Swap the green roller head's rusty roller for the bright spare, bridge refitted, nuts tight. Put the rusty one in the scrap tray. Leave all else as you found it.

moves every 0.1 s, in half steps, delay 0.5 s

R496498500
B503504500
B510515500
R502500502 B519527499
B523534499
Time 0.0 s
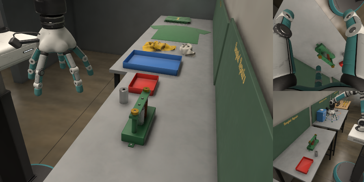C530 R447575399500600500539500592158t500410647i585472647m553573647r447573647l415472647e371464447

B521531500
B514521500
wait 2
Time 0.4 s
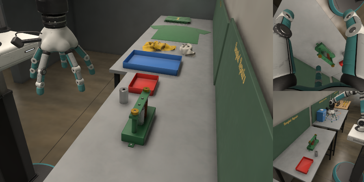C530 R450575401500600500539500592158t500410647i585472647m553573647r447573647l415472647e373464449

hold
hold
hold
hold
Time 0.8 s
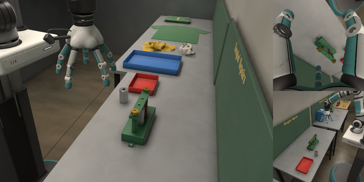C530 R464575410499600499539501592158t500410647i585472647m553573647r447573647l415472647e387464457

hold
hold
hold
Ri501500500l499500500
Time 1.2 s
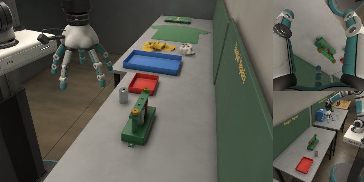C530 R462575408500600500539500592158t500410647i585472647m553573647r447573647l415472647e386464457

Ri507498497l493498497
Ri514496493l486496493
Ri523493485l482494489
hold
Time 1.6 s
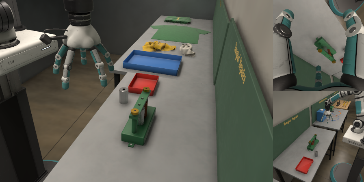C530 R462575409500600500539500592158t500410647i585472647m553573647r447573647l415472647e386464457

Ri512496491l488496491
Ri507497494l490497492
hold
Ri502499498
R502504504500514500500t500503500m498498500r502498500l498499498
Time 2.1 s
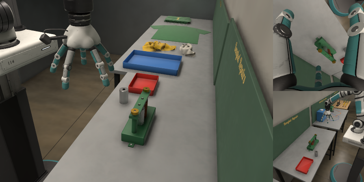C530 R463575409500600500539500592158t500410647i595469642m553573647r447573647l405469643e386464457

R513516511500546500500t500506500m496495500r504495500
R525526518500574500500t500509500m495493500r505493500
R531532522500590500500t500510500m494492500r506492500
R532534524500594500500t500509500m494492500r506492500
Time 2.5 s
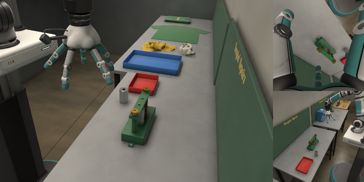C530 R463575409500600500539500592158t500410647i612464630m553573647r447573647l389464631e386464457

R532534524500596498500t500507500m494491500r506491500
R532534524500596498500t500506500m494491500r506491500
R530534524500596500500t500505500m494491500r506491500
R531532522500596500500t500506500m494491500r506491500
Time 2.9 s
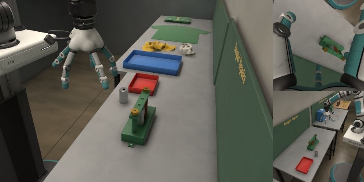C530 R466578411500600500566500575151t500416647i613463629m549568647r451568647l387463629e390465456

R533532522500596498500t500507500m494491500r507491500
R530534524500596498500t500508500m493491500r507491500
R530534524500596500500t500508500m493491500r507491500
R533534522500596500500t500508500m493491500r507491500
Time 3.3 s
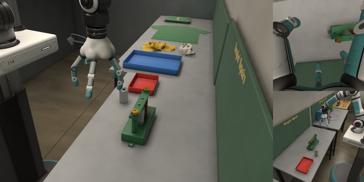C530 R474586416500600500599500513127t500427647i613463629m541557647r459557647l387463629e397468454

R533534522500596498500t500508500m493491500r507491500
R531532522498596498500t500508500m493490500r507490500
R530532524500596500500t500509500m493490500r507490500
R530534524500596500500t500510500m493490500r507490500
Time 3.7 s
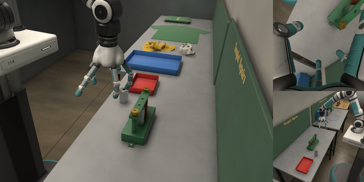C530 R481594422500600500582500443104t500435647i613463629m534547647r466547647l387463629e405472454

R533534522500596498500t500511500m496495500r503495500
R533534522500596498500t500511499m496495499r503495499
R531532522500596498500t500511499
R531532522498594498500t500511500
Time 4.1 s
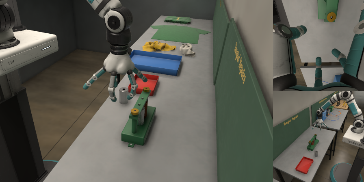C530 R488601426500600500532500405083t500444647i613463629m527537647r473537647l387463629e413477454

R529530520498588500500t500505498i499501501m497495498r504495498l501500501
R521524517500570500500t500499500i500501500m500500501r501500500l499500500
R509512509500536498500t500501501i501500500m500500501
R500500500500510498500t500505499i499500500m498498499r501498499l501501501
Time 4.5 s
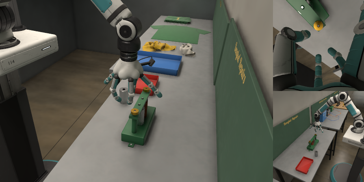C530 R497610432499600500453500412057t500458647i613463629m520527647r480527647l387463629e421482454

Rt500499500i500499500m500501500r499501501l501500500
Rt500501500m501501500
Ri503499497
Ri502500498l498499498
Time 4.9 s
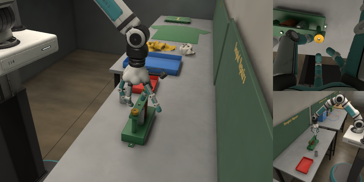C530 R503617437499600499410499457045t500466645i612464630m517524646r483523646l387463629e428488455

R496496500i501500499
R494496500
Ri502499498l496499496
R496498498
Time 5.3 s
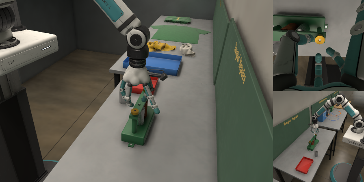C530 R504617437500600500408500461046t500467646i611464631m517524646r482525646l391464632e428488455

hold
R498500498i501500499m500499500r501499500l496499496
R496520496t500504500m498497500r502497500
R493544491t500504499i499500500m498497499r503496499l496499497
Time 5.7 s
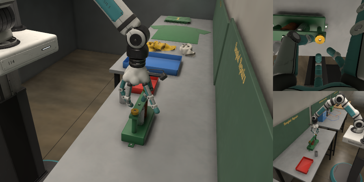C530 R503617437500600500408500461046t500469646i611464631m518525646r482525647l391464633e427488455

R493552491t500500501i501500499m499500500r501499500l496499496
R496546496t500501500m499499500r501499500
R496528498t500506497i502499498m497496498r504495497l500500499
Rt500501500i503499497m500500501r500499500l499499499
Rt500501500m500499500r501499500
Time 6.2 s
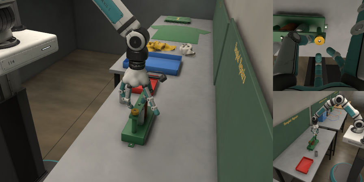C530 R503620437500600500408500461042t500471646i612464630m517524646r483524647l391465633e428489455

Rt500504499i500500499m498497499r502497499l502501502
R498498500t500500501i502499498m499499501r500500501l500501500
Rt500503501i503499497m498497501r502497501l499500500
Rt500497501m498498501
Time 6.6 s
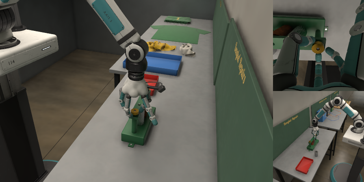C530 R503629436500600500408499461035t500475645i610464632m515521645r486520645l389464630e432494453

Rm497496500r503496500
Rm497495500r503495500
Rm497496500r500499500
Rt500502499m498498498r502497498
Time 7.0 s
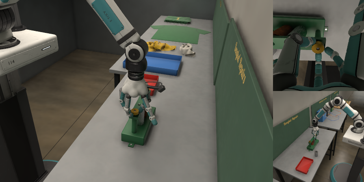C530 R503629436500600500408500461033t500475646i609464633m515520646r486519646l389464630e432494453

Rt500511496i501500499m494492495r506492495l504501503
Rt500518491i498501502m490487490r511486490l506502505
Rt500519490i495502504m489485489r512484489l506502505
Ri494502505m489485489l506502505
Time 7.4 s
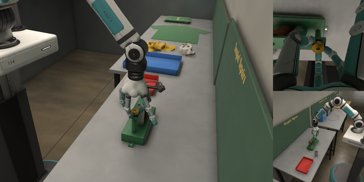C530 R502629436500600500408500461030t500473646i610464632m512516648r487517648l387463629e432494453

Ri494502505r511483489l506502505
Ri494502505l506502504
Ri496501503l506502504
Rl506502504
Rl507502504
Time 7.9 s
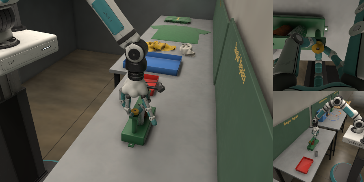C530 R502629436500600500408499461025t500477645i608465634m511515646r489516646l392465633e432494453

R498496498500498500500l507502504
R498496498500466500500l507502504
R498496500500424500500
R498496500502400500500i499500500r513485489l504501502
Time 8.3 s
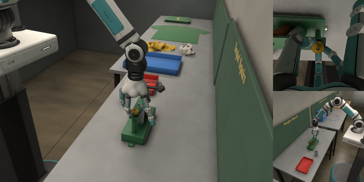C530 R502629436500600500408499461024t500477645i601467639m511515646r489516646l399467638e432494453

R498496500502394500500
R498496500500394500500
R496496502500394500500i496501502
R496496502502396500500i494502503
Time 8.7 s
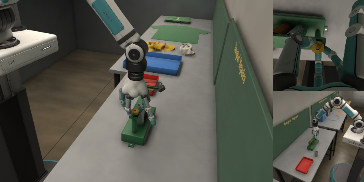C530 R502629436499600499412499452024t500477645i600467640m510515646r488515646l407470643e432494453

R496496500502396500500
R494496500500394500500i495502503
R494496500500394500500i495502502
R494496500502394500500
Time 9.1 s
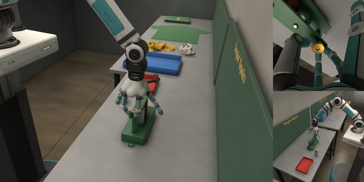C530 R503629436499600500462500408024t500477645i599468640m511515646r489515646l410471645e432494453

R494496500502396500500
R492496499500396500500
R492496499500394502500
R492496499500394502500
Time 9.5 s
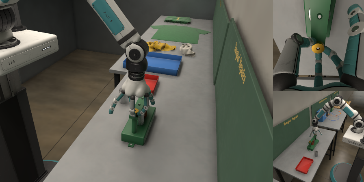C530 R503629436500600499548499412024t500478645i593470643m511516646r489516646l410471645e432494453

R492496497500394500500
R492496497500396500500
R492496497500396502500
R494496496500394502500
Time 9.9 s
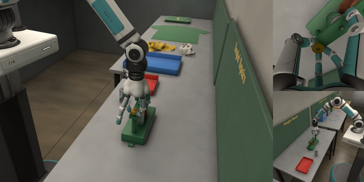C530 R503629436501600500596499473025t500478645i589471645m511516646r489516646l410471645e432494453

R494498496500394500500
R494496496500396500500
R494496496500396500500
R496498494500394500500t500515492m490485491r511485490
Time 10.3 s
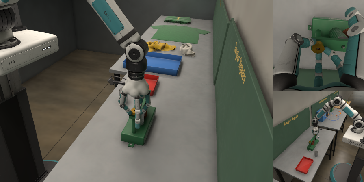C530 R503629436500600500587500550025t500478645i589471645m511516646r489516646l410471645e432494454

R496496494500394500500t500507497m495493496r505493496
R496496496500396500500t500499500m500499500r501500500
R496498496500450500500m501500500r500501500
R498498496498536500500t500499500m501500500
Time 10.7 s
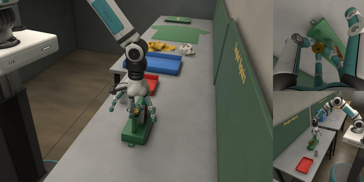C530 R503628436500600500525500597025t500478645i589471645m511516646r489516646l410471645e432494454

R498498496498590500500m501500499r500500499
R498498498500606500500t500498500i503499499m501502499r499500499l497499499
R498498498500608500500m501503499r498500499
R496498498500606500500r498500499
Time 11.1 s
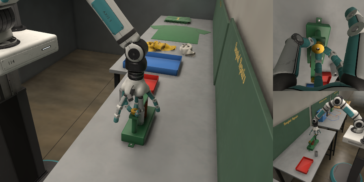C530 R503628436500600500448500586026t500477645i589471645m511517646r488517647l410471645e432494453

R496498498500606500500t500501500m500501500
R496498498500606500500t500502500
R496498500500606500500r501500500
R498498500500604500500m500499500r501500500
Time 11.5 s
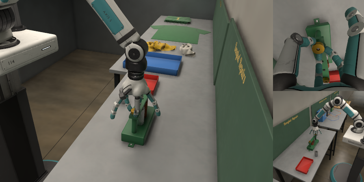C530 R503628436500600500483500599030t500476645i589471645m513518647r487520647l410471645e432494453

R498498500500604500500
R496498500500606500500i503499498m501500500r499500500l498499498
R496498498498606500500t500499500i505498497r499501500l495499497
R498498498498604500500m500501500
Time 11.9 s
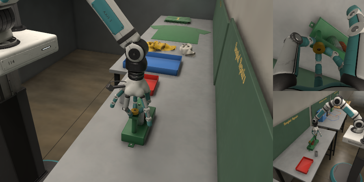C530 R503628436500600500567500574033t500476645i592470644m514521646r485520646l407470644e432494453

R498498500500604500500i506498497m500501500r499502500l494498497
R498498500500606498500i506498496l494498496
R496498498500606498500t500498501i510497493m501501500l491497493
R496498498500604500500i511497492l490497492
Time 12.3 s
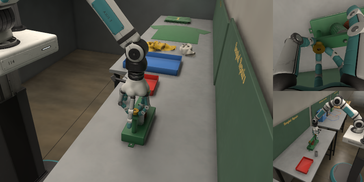C530 R503628436500600500600500503032t500477645i592470643m514520646r486520646l407469643e432494453

R496498498500604500500t500498501l491497493
R498498500500606500500i506498495
R498498500500606500500i504499497l496499497
R498498500500604500500
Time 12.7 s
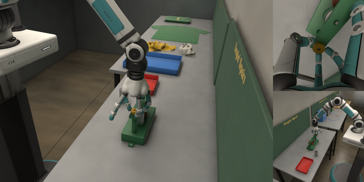C530 R503628436500600500572500431035t500476645i599468640m515521646r485522646l400467639e432494453

R498498500498604498500l499500499
R496498498498606498500t500503500m499498500r501497500
R496498498500606500500t500504500m498496500r502496500
R496498498500584500500t500504500
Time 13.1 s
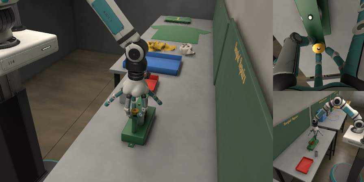C530 R503628436499600500501500400037t500474646i610465632m515522646r485522646l390464631e432494453

R498498500500542500500t500499500m497496500r503496500
Rt500499500m497496500r503496500
Rr503496500
Rt500503499m498498499r502498499
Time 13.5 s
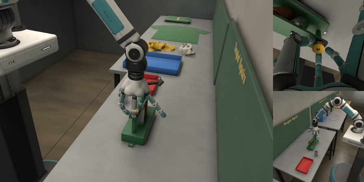C530 R503628436500600499429500429037t500474646i613464630m515521646r485522646l388464630e432494453

R498498500500480500500t500511495i498500502m495493495r505493495l503501503
R498498500500440500500t500517491i495501505m491489492r509488491l506502505
R498498498500408498500i493502506m492489493r508489493
R498496498500396498500t500513494i493502506m493490494r508490494l506502505
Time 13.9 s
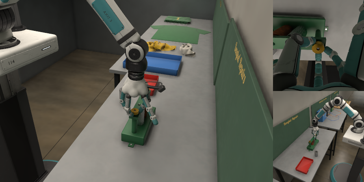C530 R503628436499600500408499461029t500475647i613464630m513517647r487518647l388464630e432494453

R496496500500394500500t500512494i494502505m495490494r508491494l506502505
R496496500502394502500i494502505r508492494l506502504
R496496500502394500500t500511494l506502504
R496496500500394500500l507502504
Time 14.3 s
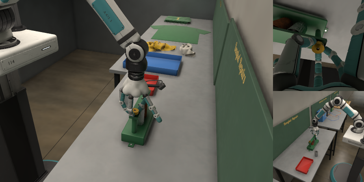C530 R503629436499600499423499436025t500478646i610464632m511516646r488516646l391465633e432494453

R496496500500396500500m494491495r506492495l507502504
R496496500500396500500t500511495l507502504
R496496500500394500500i499500501l507502504
R496496500500394500500
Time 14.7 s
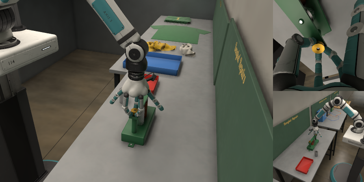C530 R503629436500600500493500400025t500478646i602467638m512516646r488516646l399467638e432494453

R494496500502394502500
R494496498500396502500
R494498498500396500500
R494496498500394500500
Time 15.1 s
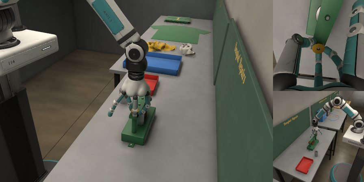C530 R503628436500600499566499425026t500478646i601467640m512517646r489517646l406470643e432494453

R494496498500394500500
R494498498500394502500m493489494r507491495l501500500
R494496498500396502500
R496496498500396500500
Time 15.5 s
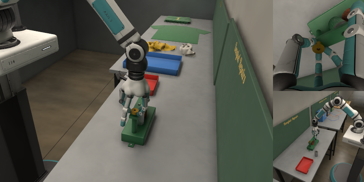C530 R503628436500600499600500495026t500478646i598468641m512517646r488517646l410471645e432494454

R496498496500394500500
R496496496500394500500
R496496496500394500500
R496498496500396500500t500506497m496493496r505494496
